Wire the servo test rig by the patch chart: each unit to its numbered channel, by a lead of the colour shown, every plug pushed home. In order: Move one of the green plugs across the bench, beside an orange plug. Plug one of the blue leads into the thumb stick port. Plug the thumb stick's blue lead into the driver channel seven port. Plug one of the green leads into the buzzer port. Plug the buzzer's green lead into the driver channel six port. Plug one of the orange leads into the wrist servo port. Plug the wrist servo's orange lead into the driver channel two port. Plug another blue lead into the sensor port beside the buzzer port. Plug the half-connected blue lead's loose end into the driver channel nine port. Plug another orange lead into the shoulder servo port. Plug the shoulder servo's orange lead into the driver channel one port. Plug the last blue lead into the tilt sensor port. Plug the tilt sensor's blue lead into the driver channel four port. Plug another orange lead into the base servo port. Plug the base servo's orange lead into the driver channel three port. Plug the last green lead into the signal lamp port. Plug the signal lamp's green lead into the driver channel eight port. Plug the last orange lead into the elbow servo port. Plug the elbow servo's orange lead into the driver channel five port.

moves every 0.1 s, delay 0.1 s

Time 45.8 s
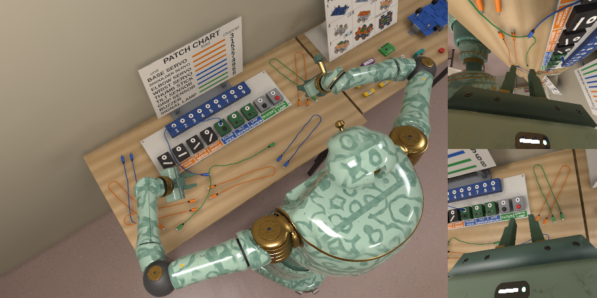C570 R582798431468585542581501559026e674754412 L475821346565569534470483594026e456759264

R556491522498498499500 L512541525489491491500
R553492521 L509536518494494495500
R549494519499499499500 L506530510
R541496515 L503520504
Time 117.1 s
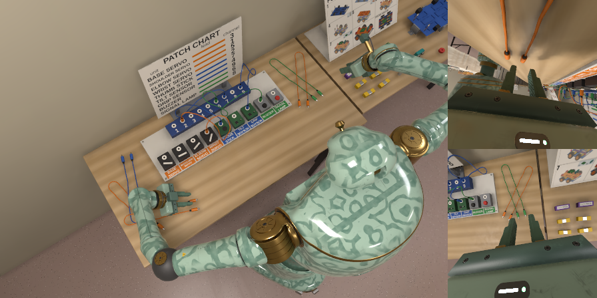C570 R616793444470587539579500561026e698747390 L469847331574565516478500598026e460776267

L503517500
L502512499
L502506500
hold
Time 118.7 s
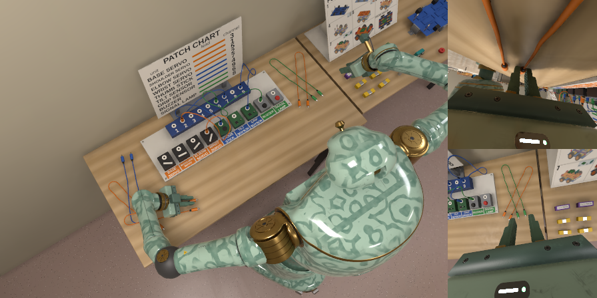C570 R616793444470587539579500561026e698747390 L470852331574565517478500598011e461779268

L500477499507515509500
L498467499509518511500
L497463498510518511500
L495461496510516512500
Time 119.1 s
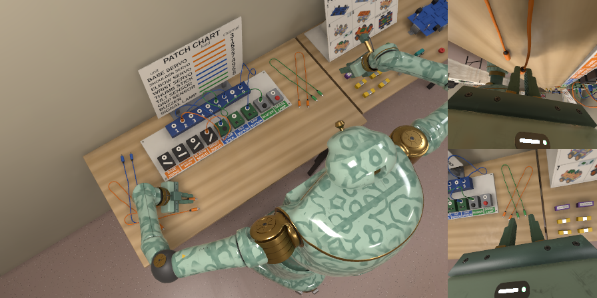C570 R616793444470587539579500561026e698747390 L469839330566574509503486599011e458771264

L494461495510515511500
L492461494509513511500
L489461492508510511500
L487462490506508512500
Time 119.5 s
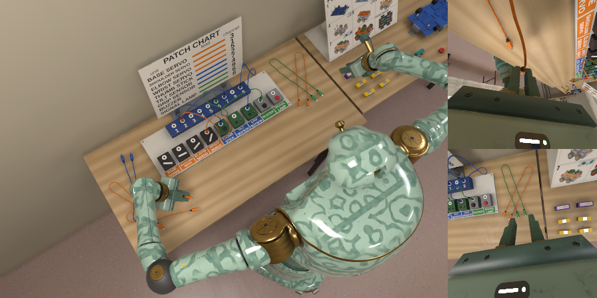C570 R616793444470587539579500561026e698747390 L465823328554584509525475594011e458760256

L486463488505507512500
L484464486505506512500
L483465484505505513500
L482466483504504514500
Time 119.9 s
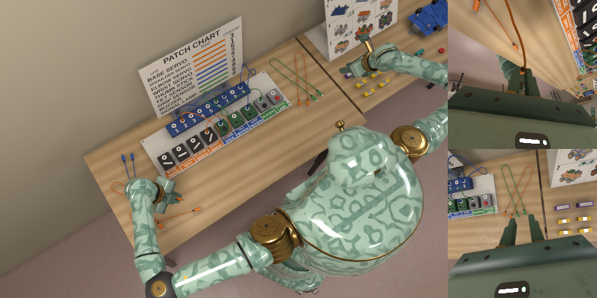C570 R616793444470587539579500561026e698747390 L459807322537592512538473589011e461751247

L482466482503502514500
L481467481502501514500
L479467480502500514500
L479467480502498514500
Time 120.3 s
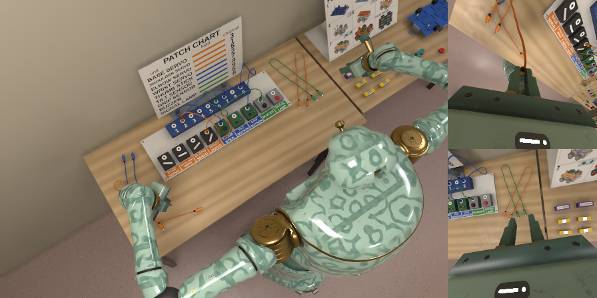C570 R616793444470587539579500561026e698747390 L450793314517597515545479587011e466742238

L478466481502497515500e515487481
L478465484503496515500e514490484
L478464488505495514500e513494485
L480462494507495513500
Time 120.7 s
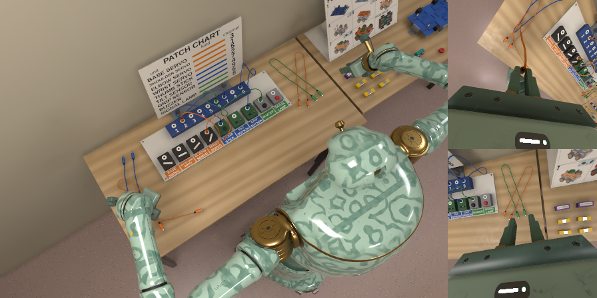C570 R616793444470587539579500561026e698747390 L441778307495598521544483588011e472737230

L481460500509495513500
L483459505512496512500
L485458509514496511500
L488456512514497509500
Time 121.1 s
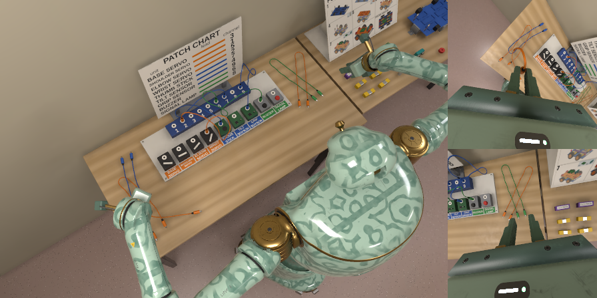C570 R616793444470587539579500561026e698747390 L434760308477591536541476588011e475736228

L490456513514497508500e496505503
L492456513515498508500e496506503
L493456513517498508500e497504503
L494455512517499507500e497503503
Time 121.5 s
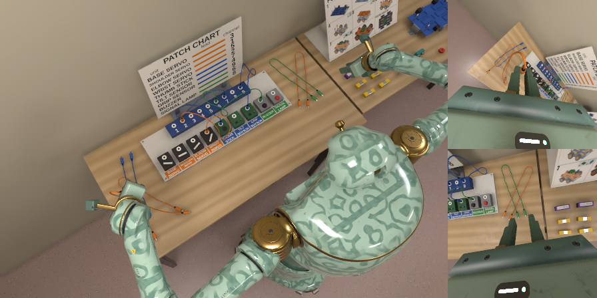C570 R616793444470587539579500561026e698747390 L430741314466577553542462582011e473738229

L496454512517499506500e495504505
L497454511518499505500e494505506
L498454510519500504500
L499454509519500502500
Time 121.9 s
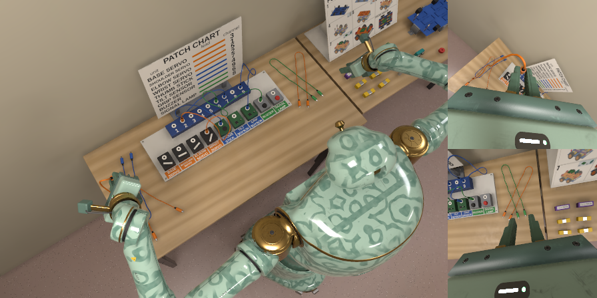C570 R616793444470587539579500561026e698747390 L429722318460559571544444571011e470740232

L500453509519500501500
L501453509520501501500
L502455507520502501500
L502461505517502500500
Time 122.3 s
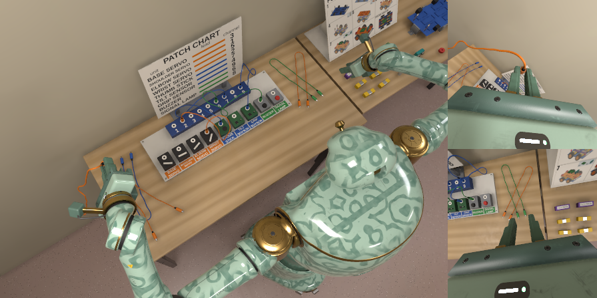C570 R616793444470587539579500561026e698747390 L429702322461536585545427552011e467741236

L501470503513502499500
L501483502508501499500
hold
hold
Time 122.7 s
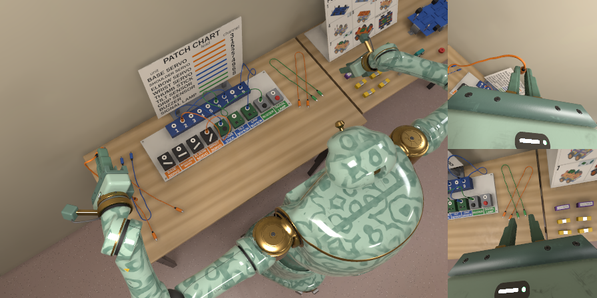C570 R616793444470587539579500561026e698747390 L429694323463526589545421541011e466741238

hold
hold
hold
hold
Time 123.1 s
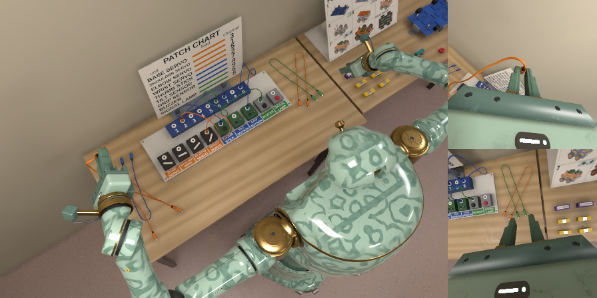C570 R616793444470587539579500561026e698747390 L429694323463526589545421541011e466741238

hold
hold
hold
hold
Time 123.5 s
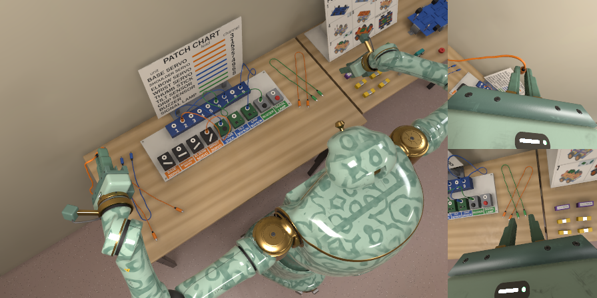C570 R616793444470587539579500561026e698747390 L429694323463526589545421541011e466741238

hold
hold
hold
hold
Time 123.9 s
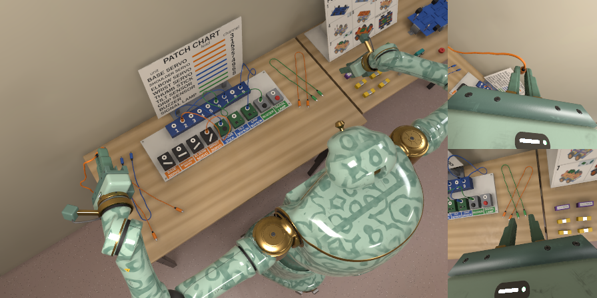C570 R616793444470587539579500561026e698747390 L429694323463526589545421541011e466741238

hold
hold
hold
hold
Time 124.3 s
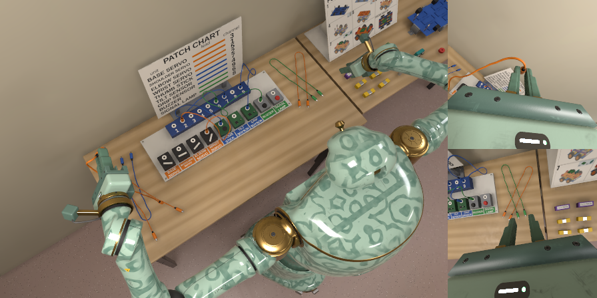C570 R616793444470587539579500561026e698747390 L429694323463526589545421541011e466741238

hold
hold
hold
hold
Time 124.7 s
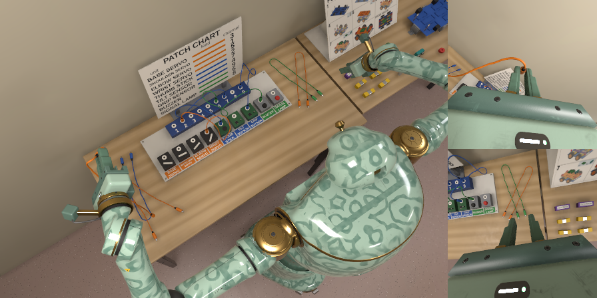C570 R616793444470587539579500561026e698747390 L429694323463526589545421541011e466741238

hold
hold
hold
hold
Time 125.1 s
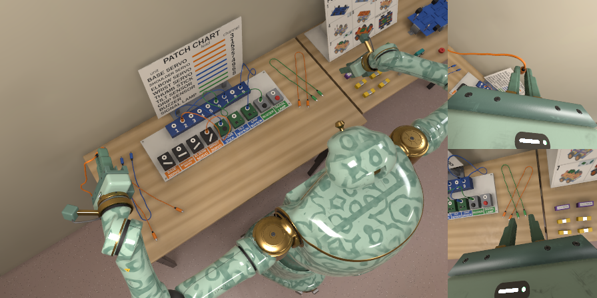C570 R616793444470587539579500561026e698747390 L429694323463526589545421541011e466741238

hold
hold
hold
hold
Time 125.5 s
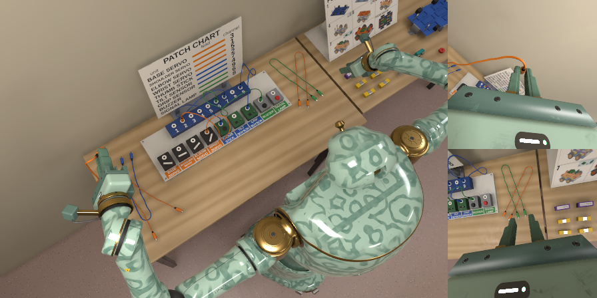C570 R616793444470587539579500561026e698747390 L429694323463526589545421541011e466741238

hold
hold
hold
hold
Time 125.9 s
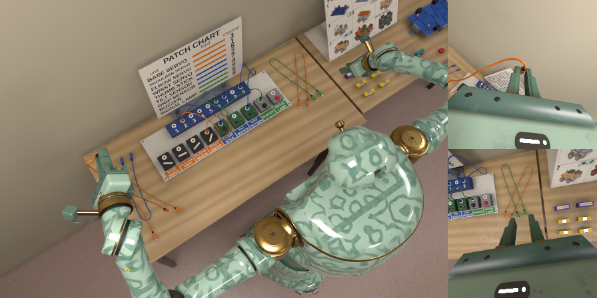C570 R616793444470587539579500561026e698747390 L429694323463526589545421541011e466741238

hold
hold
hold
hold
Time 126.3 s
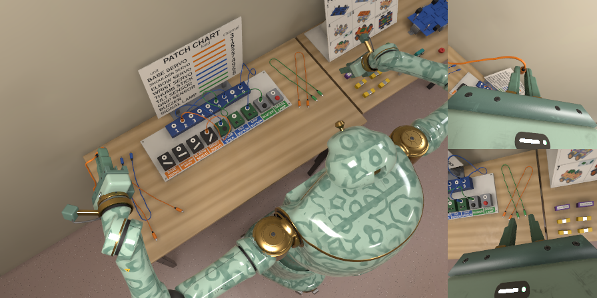C570 R616793444470587539579500561026e698747390 L429694323463526589545421541011e466741238

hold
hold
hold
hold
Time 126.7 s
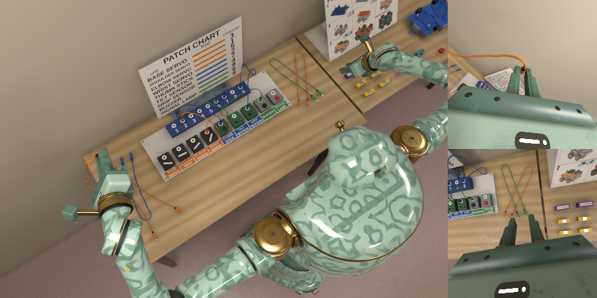C570 R616793444470587539579500561026e698747390 L429694323463526589545421541011e466741238

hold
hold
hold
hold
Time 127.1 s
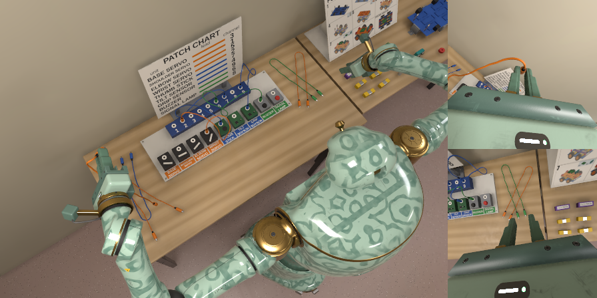C570 R616793444470587539579500561026e698747390 L429694323463526589545421541011e466741238

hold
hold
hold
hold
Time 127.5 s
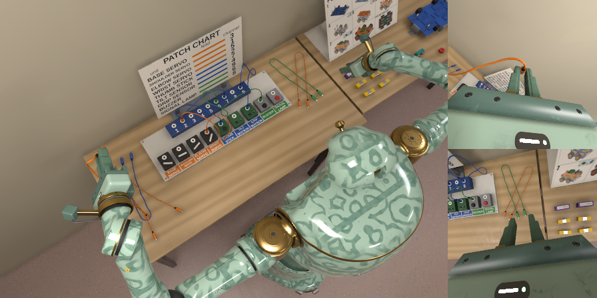C570 R616793444470587539579500561026e698747390 L429694323463526589545421541011e466741238

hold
L511499506500501500500
L523499513501502499500
L533498518503505496500
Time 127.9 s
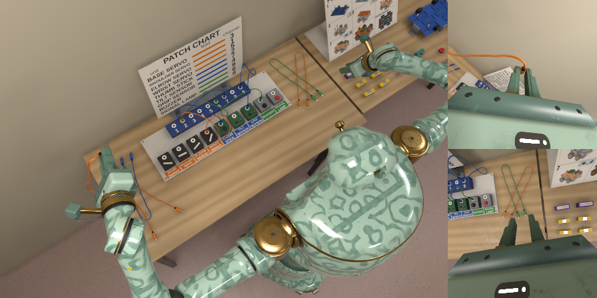C570 R616793444470587539579500561026e698747390 L434694325464526590545420541011e465741239

L538496520504508492500
L540496519504511491500
L540496519504512492500
L540496518504513493500
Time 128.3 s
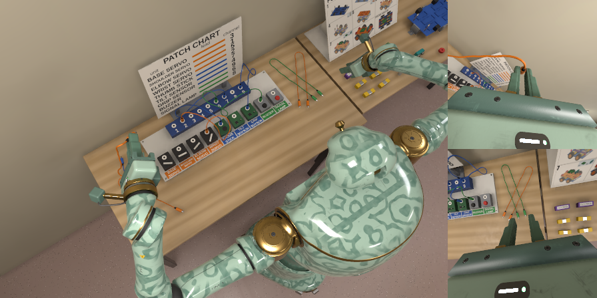C570 R616793444470587539579500561026e698747390 L450693333480524595540414530011e463741244

L541497518503514493500
L542497518502514494500
L542497517502515495500
L542498515502515496500e495500514
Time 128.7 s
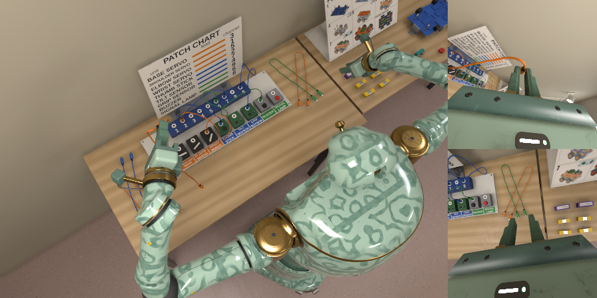C570 R616793444470587539579500561026e698747390 L468692341502521598537409519011e459742251

L542499512501514496500
L540506512499513497500
L534515513496511497500
L523528510491508497500
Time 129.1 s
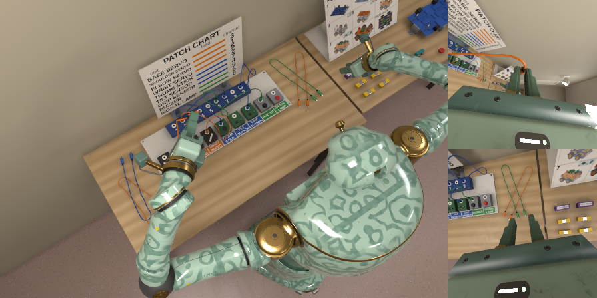C570 R616793444470587539579500561026e698747390 L485695346520522595536408514011e457742257

L514538506487505497500
L506542502486502497500
L503543501485500498500
L501544499484499498500
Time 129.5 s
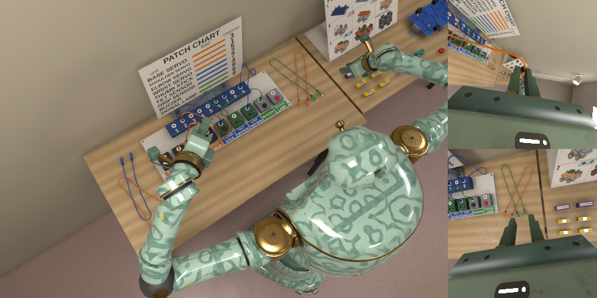C570 R616793444470587539579500561026e698747390 L489712348525540588533411531011e458743254

L499543498484498497500
L498536497487498497500
L498526497490499498500
L499514497494499499500
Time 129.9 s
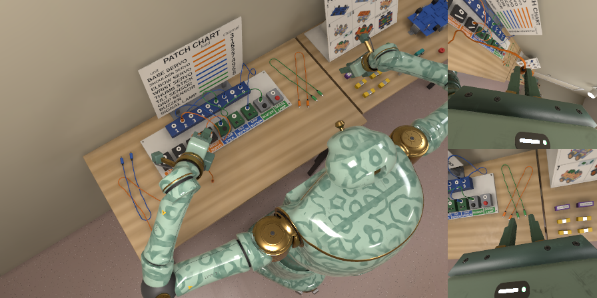C570 R616793444470587539579500561026e698747390 L488727348525555580528417548011e459744251

L500505499
hold
hold
hold
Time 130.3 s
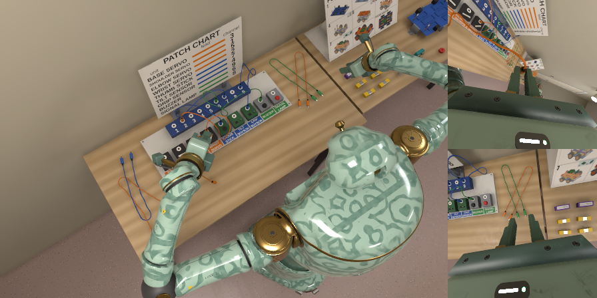C570 R616793444470587539579500561026e698747390 L488729348525557579528418550011e459744251

hold
hold
hold
hold
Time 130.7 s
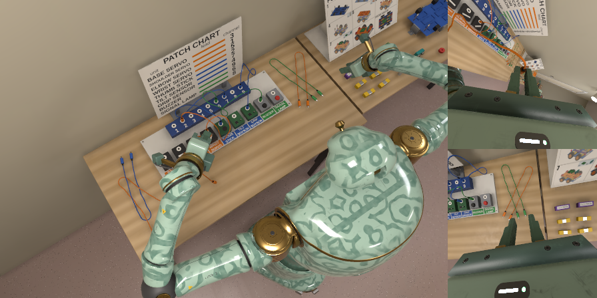C570 R616793444470587539579500561026e698747390 L488729348525556579528418550011e459744251

hold
L497502487499497501500
L493506474496494503500
L488517464491491505500
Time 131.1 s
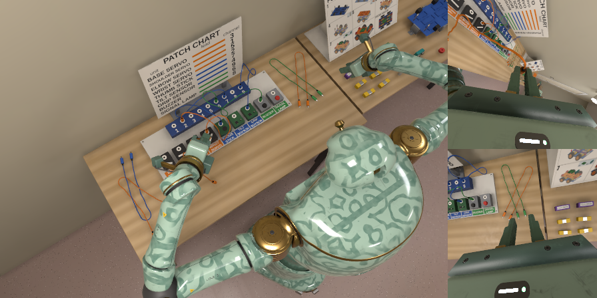C570 R616793444470587539579500561026e698747390 L486730343520559578527420553011e462743244

L483530465487490505500
L484543485485495502500
L486551508485501499500
L486553524488505498500
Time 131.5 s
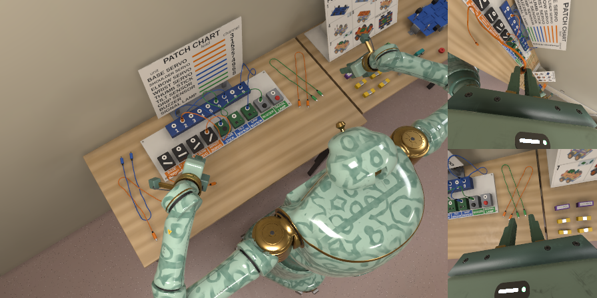C570 R617793443470587539579500561026e698747390 L480747336513574566526433569011e467741237

L486551529492506500500
L486547531495506504500
L485546533497506508500
L481544536499506512500
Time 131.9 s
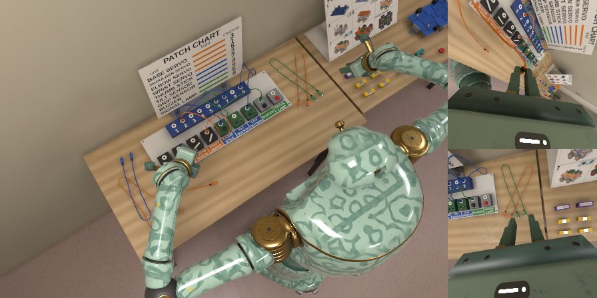C570 R616793444470587539579500561026e698747390 L474768349516580558535441573011e459748250

L478543538500506515500e489521533
L478541538501506518500
L478541538502506520500
L478541537502506522500
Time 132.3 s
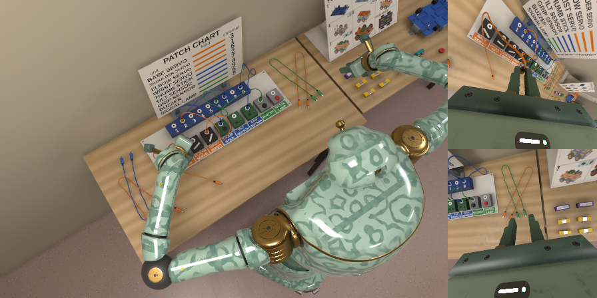C570 R616793444470587539579500561026e698746390 L464787365501582557555452568011e456758265

L478541536501506523500
L482544532500507524500
L486548527499507524500
L490550519497508523500
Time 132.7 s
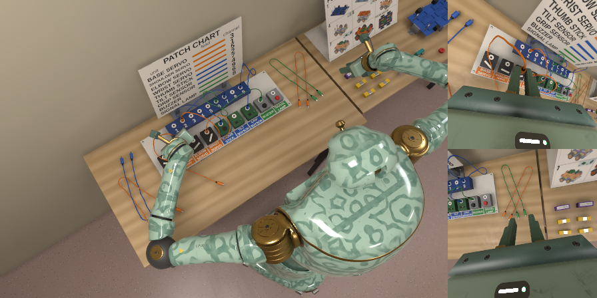C570 R616793444470587539579500561026e698746390 L456806379480580557574475562011e457771277

L494552512496508521500
L498551506496506517500e508523509
L500547502498504512500e507520506
L500536500499502507500
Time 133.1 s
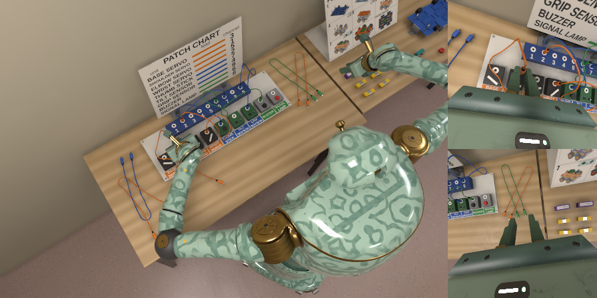C570 R616794444470587539579500561026e698747390 L455828382466576555583498555011e460781281

L501525500
L500513500
hold
hold
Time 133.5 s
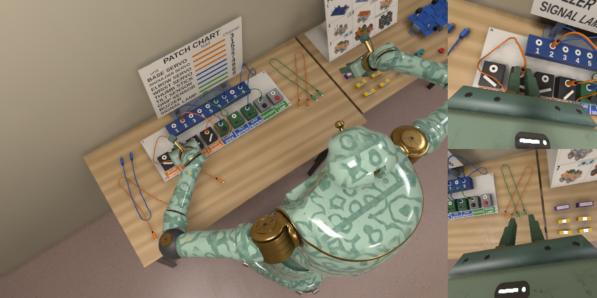C570 R616793444470587539579500561026e698747390 L455835382464576555584500555011e462784282

hold
hold
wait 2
L501503500501500501500
L501507500
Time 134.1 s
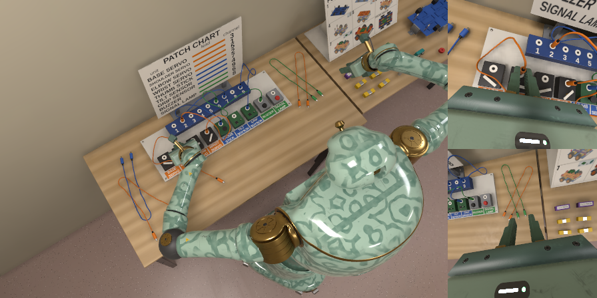C570 R616793444470587539579500561026e698747390 L455835382464576555584500555011e462784282

L501509499501500501500
L500509499
L500510500
L500510500
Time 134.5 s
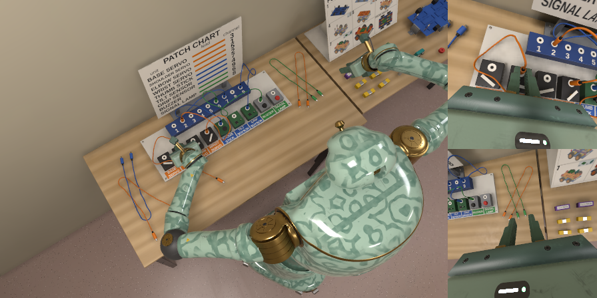C570 R616793444470587539579500561026e698747390 L455839382463574556584500555011e463786282

L500510499
L500512500
L500511500
hold
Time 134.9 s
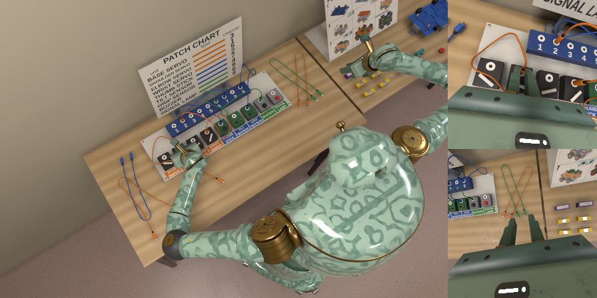C570 R617793443470587539579500561026e698747390 L455842382463574557584500555011e464788282

hold
hold
L500502499
L500499500
L500498500
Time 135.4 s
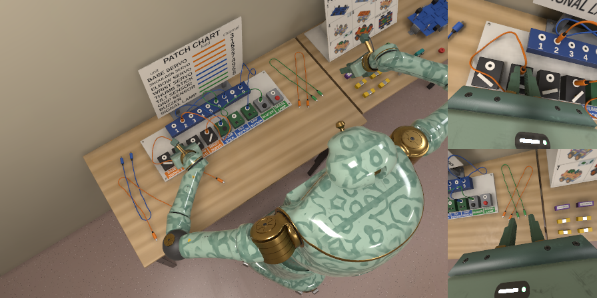C570 R616793444470587539579500561026e698747390 L455842382463574556584500555011e464787282

hold
hold
L500498500500500500515
hold
